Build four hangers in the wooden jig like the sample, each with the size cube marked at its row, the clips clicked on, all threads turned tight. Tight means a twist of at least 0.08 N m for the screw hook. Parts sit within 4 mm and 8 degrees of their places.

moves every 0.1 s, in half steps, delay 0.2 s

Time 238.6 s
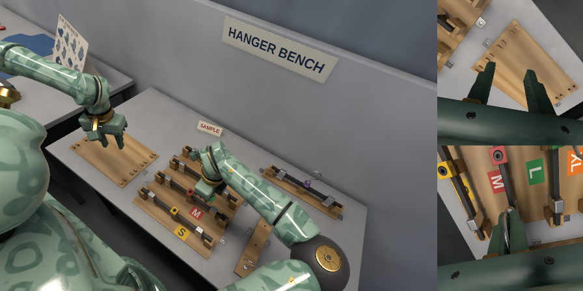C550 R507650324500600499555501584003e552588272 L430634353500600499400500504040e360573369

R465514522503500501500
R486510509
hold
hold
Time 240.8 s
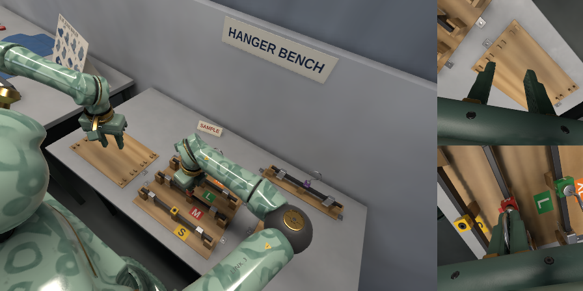C550 R497656331499600499580501560003e548594280 L430634353500600499400500504040e359573369

R500500500501616497500
R500502500500616500500
R500502500500616500500
R500502500501618497500e496536501
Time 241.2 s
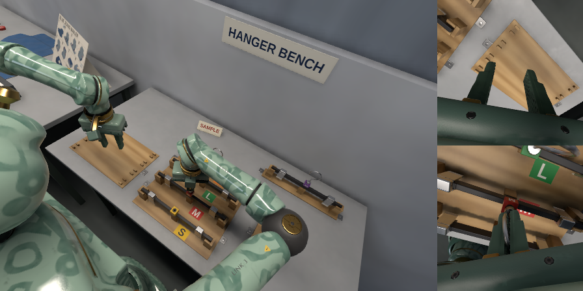C550 R497656330499600499597501477003e548600280 L430634353500600499400500504040e359573369

R498502501502618499500
R501502502500616500500
R501502502500616500500
R500502500500600500540
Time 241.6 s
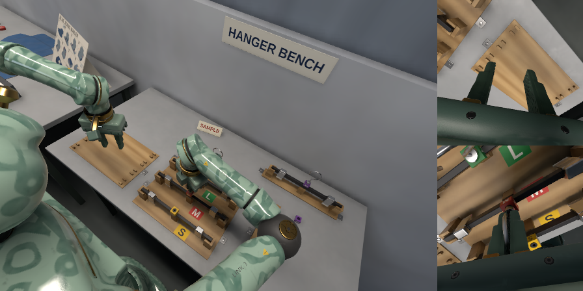C550 R497656331499600499545499411003e547607280 L430634353500600499400500504040e359573369

R500502500502518499540
R499500498500430500535
R499496498500388500500
R500498500500380500500
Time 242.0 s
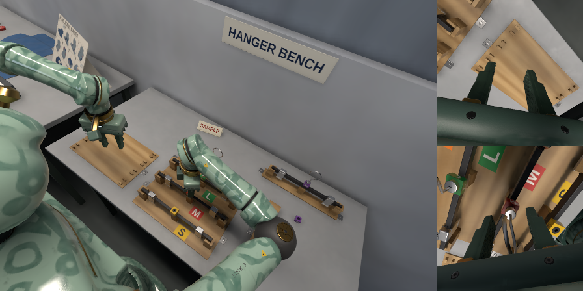C550 R497657331499600499530499405056e547608280 L430634353500600499400500504040e360573369

R500500500500380500500
R500498500500380500500
R499498498500380500500
R499498498500382500500e501478497
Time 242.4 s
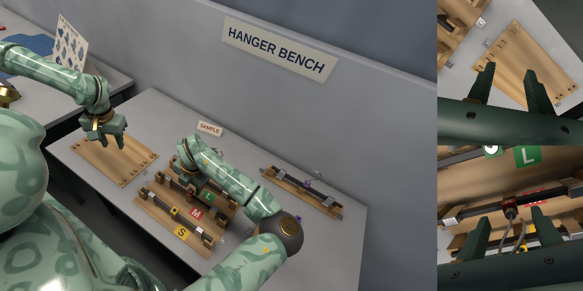C550 R497657331500600499593500464056e548600281 L430635353500600499400500504040e360573369

R500498500500382500500
R502498499500380500500
R499500498500380500500
R499500498500398500460
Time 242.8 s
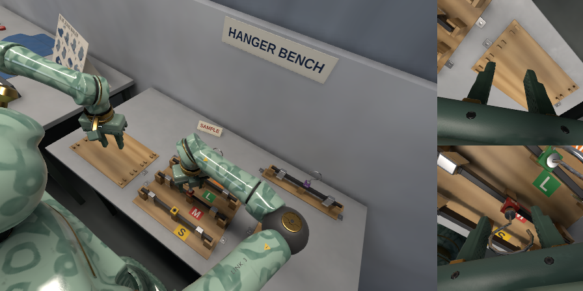C550 R497657331500600499586500550056e547595281 L430634353500600499400500504040e360573369

R500500500500480500460
R500500500501568502460
R500500500501612502500
R500500500500620500500
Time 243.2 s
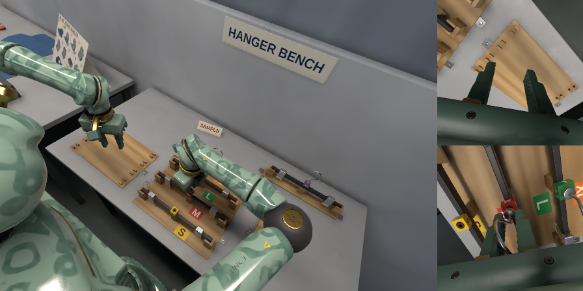C550 R497657331500600500576501565003e547593281 L430634353500600499400500504040e360573369

R500500500500620500500
R500500500500620500500
R499500498500620500500
R499500498500620500500e498538501
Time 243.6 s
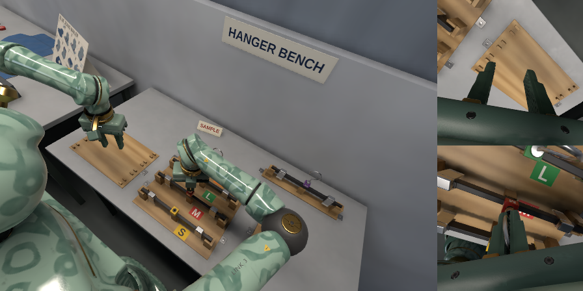C550 R497657331499600499598501481003e548599280 L430634353500600499400500504040e359573369

R498500501500620500500
R498500501500620500500
R499500498500620500500
R499500498500602500540
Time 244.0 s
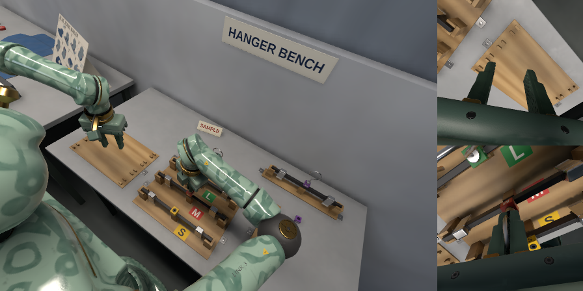C550 R497657331499600499546500411003e547607280 L430634353500600499400500504040e359573369

R499500498500520500540
R500500500500430500540
R500498500500388500523
R499498498500380500500
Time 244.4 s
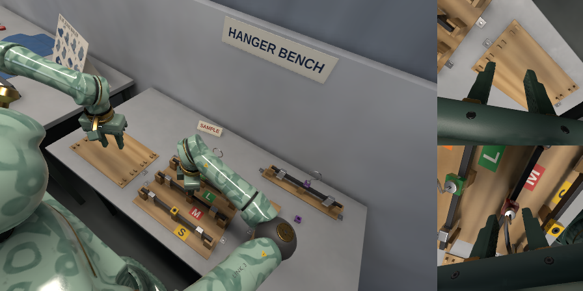C550 R497657331499600499530500405043e547608280 L430634353500600499400500504040e359573369

R499498498500380500500
R500498500500380500500
R500500500500382500500
R499500498500382500500e500478500
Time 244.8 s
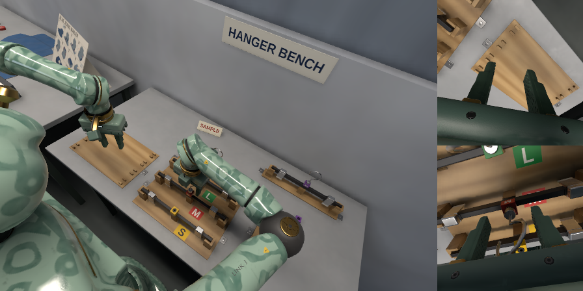C550 R497657331500600499593500464056e548600281 L430634353500600499400500504040e360573369

R499498498500380500500
R500498500500380500500
R500498500500380500500
R499498498500390500500
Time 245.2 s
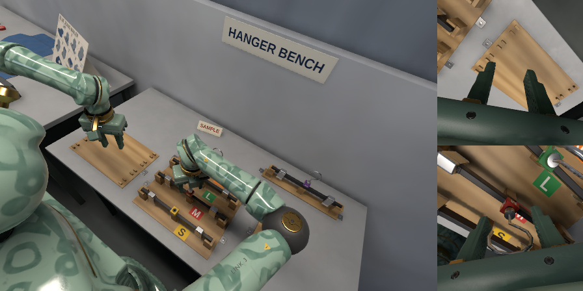C550 R497657331500600499586500550056e547595281 L430634353500600499400500504040e360573369

R499500498500430500500
hold
R500498500
hold
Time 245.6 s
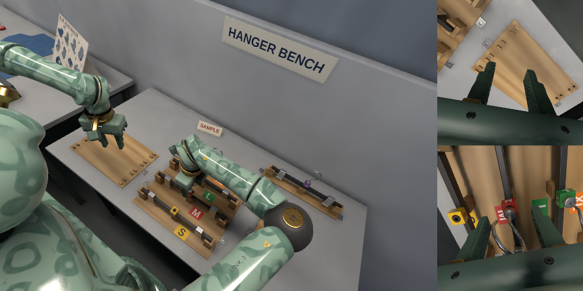C550 R497657331500600500548500587056e547591281 L430634353500600499400500504040e360573369

R500498500500508500460
R499500498500550500460
R499500498501594502465
R499500498501616502500
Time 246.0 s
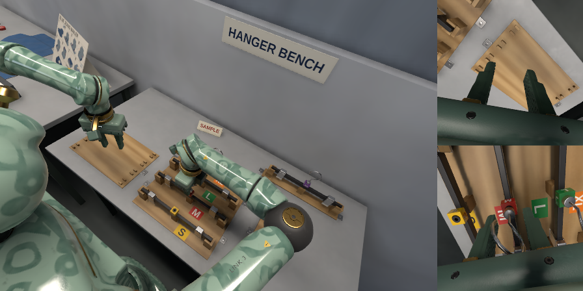C550 R497657331500600500561500579016e547592281 L430634353500600499400500504040e360573369

R500500500500620500500
R501500502500620500500
R501500502502620499500e500536500
R501500502502620499500
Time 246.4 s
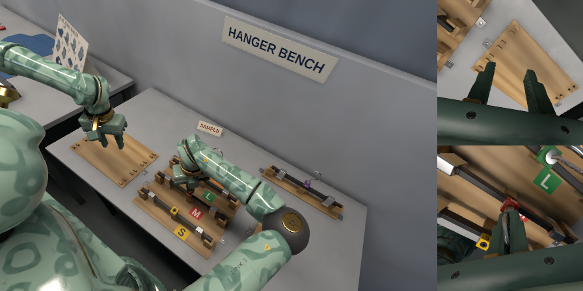C550 R497657330499600499600501503003e548598280 L430634353500600499400500504040e359573369

R501500502502620499500
R501500502501620497500
R501500502501618497500
R501502502502618499500
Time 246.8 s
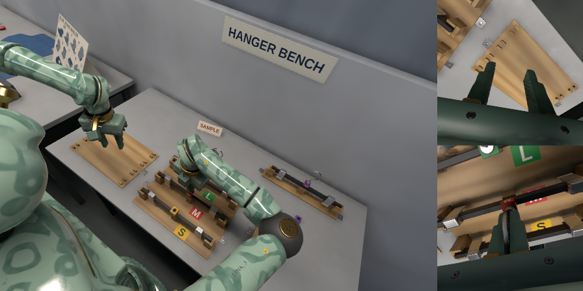C550 R496657330499600499564500424003e548605280 L430634353500600499400500504040e359573369

R503502501502604499540
R502500499502520499540
R502500499500430500540
R500498500500388500520
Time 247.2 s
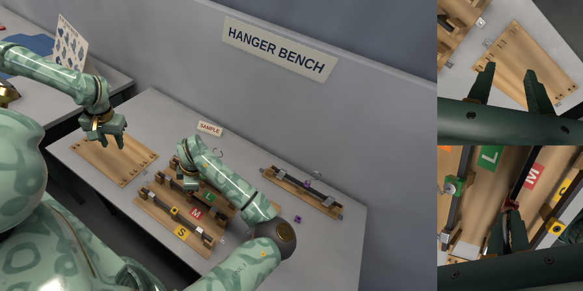C550 R497657331499600500511500401036e547609280 L430635353500600499400500504040e359573369

R497498499500382500500
R499498498500380500500
R500498500500380500500
R500498500500380500500e502478499
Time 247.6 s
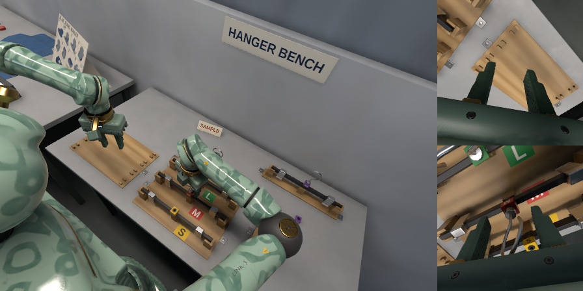C550 R497657331500600499583500444056e548602281 L430634353500600499400500504040e360573369

R499500498500380500500
R499500498500382500500
R500498500500382500500
R500498500501380502500
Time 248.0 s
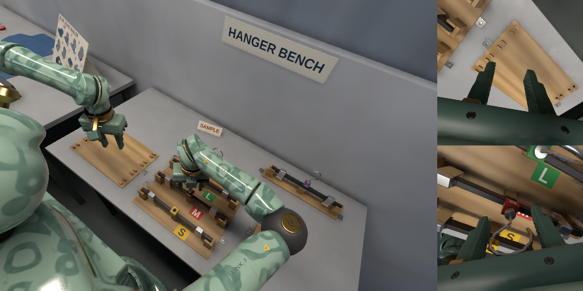C550 R497657331500600499595500530056e548596281 L430635353500600499400500504040e360573369

R499498498501396502460
R501500497500480500460
R499500498500570500460
R500500500500612500482
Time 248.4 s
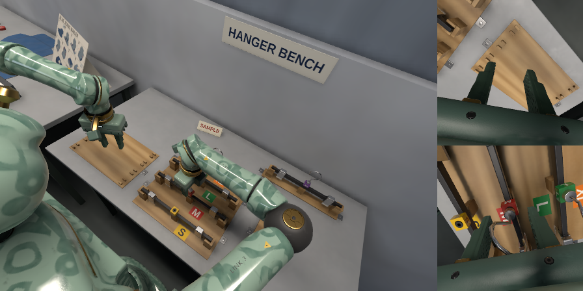C550 R497657331499600500562501578018e547592281 L430634353500600499400500504040e360573369

R500500500500620500500
R500500500500620500500
R500500500500620500500
R500500500500620500500
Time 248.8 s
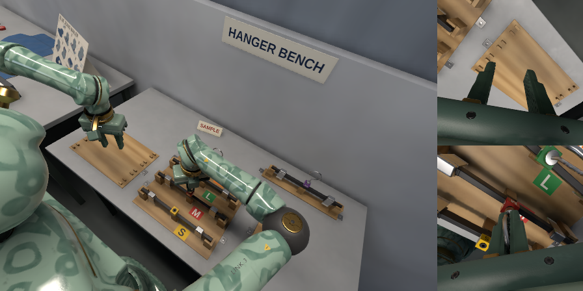C550 R497657331499600499600501503003e548598280 L430634353500600499400500504040e360573369

R500500500502620499500e496536501
R498500501502620499500
R500500500500620500500
R500500500500618500500
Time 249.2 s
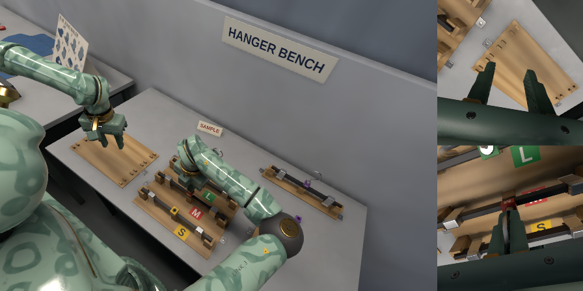C550 R497657331499600500565500424003e548605280 L430634353500600499400500504040e359573369

R500500500500602500540
R500500500500520500540
R499500498500432500540
R499498498500388500513
